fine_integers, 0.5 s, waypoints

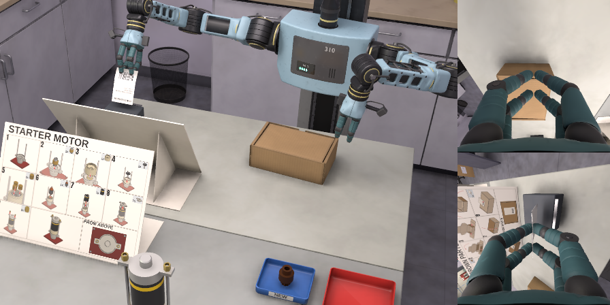R 466 -551 191, 57 8 -82, -81 -11 -57, 0, tips 18 -7 129, 19 4 129, -19 3 129, -19 -7 129. L 468 195 161, 1 -14 -99, 100 4 0, 1, tips 18 9 131, 19 -9 131, -19 -9 131, -19 9 131. Base. Camera 2009 495 1124, -76 -33 -56, -42 91 3
46561,-55050,19057,-19782,17269,-5434,0,1827,-674,12891,1857,358,12860,-1857,284,12890,-1857,-748,12908,46758,19499,16060,21039,21877,-1409,143,1838,873,13104,1857,-891,13102,-1857,-865,13075,-1857,902,13088,0,0,0

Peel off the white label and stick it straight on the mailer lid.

46388,-43594,19253,-19805,17291,-5429,67,1830,1027,11987,1857,-2209,11081,-1857,-2407,10993,-1857,1915,11154,47135,18861,15717,21039,21901,-1345,192,1838,894,13112,1857,-927,13115,-1857,-901,13089,-1857,939,13102,0,16,10
